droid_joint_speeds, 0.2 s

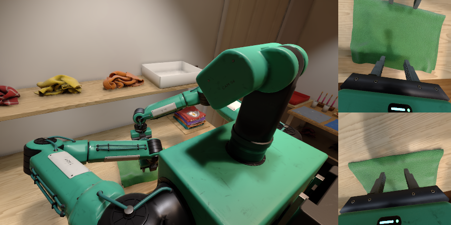R joints 91 14 -113 79 -77 70 -107, 614 -26 68, -12 2 -99, -22 -98 0, 50. L joints 82 22 -107 121 51 -77 94, 462 7 67, 34 -9 -94, -23 -97 0, 50. Torso joints 634. Base. Camera -68 298 757, 70 -51 -51, -56 -83 7

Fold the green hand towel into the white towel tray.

[-0.06, -0.01, -0.02, -0.05, -0.03, -0.03, -0.02, 0.54, -0.07, -0.02, -0.02, -0.06, -0.06, 0.01, 0.04, 0.54, 0.000, 0.000, 0.000, 0.00]
